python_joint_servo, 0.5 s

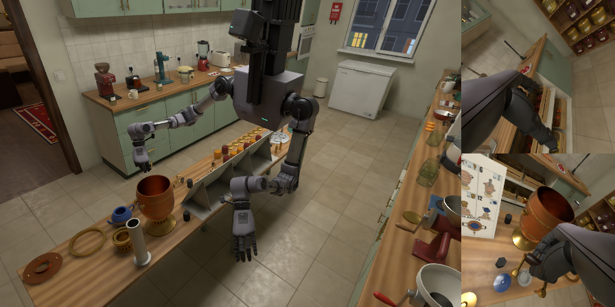R joints 9 44 94 69 -85 -55, 447 -448 257, -8 -11 -99, 50 85 -14, 15, tips 15 30 124, 22 61 126, 5 59 125, -12 43 56, -28 40 51. L joints 14 5 112 153 88 -158, 540 286 319, 4 26 -97, -83 -53 -17, 96, tips 15 12 123, 26 -105 124, 5 -106 125, -16 -106 122, -40 -102 103. Torso joints 610. Base. Camera 1031 596 1117, -66 -51 -55, -63 77 4
right.servo_j([0.151, 0.761, 1.638, 1.198, -1.492, -0.958])
right.gripper.move(0.015)
right.move_thumb(0.015, 0.030, 0.124)
right.move_index(0.022, 0.061, 0.126)
right.move_middle(0.005, 0.059, 0.125)
right.move_ring(-0.012, 0.043, 0.056)
right.move_little(-0.028, 0.040, 0.051)
left.servo_j([0.238, 0.090, 1.951, 2.671, 1.542, -2.761])
left.gripper.move(0.096)
left.move_thumb(0.015, 0.012, 0.123)
left.move_index(0.026, -0.105, 0.124)
left.move_middle(0.005, -0.106, 0.125)
left.move_ring(-0.016, -0.106, 0.122)
left.move_little(-0.040, -0.102, 0.103)
torso.move(0.610)
base.move(0.000, 0.000, 0.000)

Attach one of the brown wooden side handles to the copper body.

right.servo_j([0.480, 0.534, 1.512, 0.869, -1.617, -0.670])
right.gripper.move(0.000)
right.move_thumb(0.016, 0.046, 0.120)
right.move_index(0.021, 0.053, 0.123)
right.move_middle(0.005, 0.051, 0.122)
right.move_little(-0.027, 0.040, 0.051)
left.servo_j([0.239, 0.092, 1.950, 2.674, 1.543, -2.760])
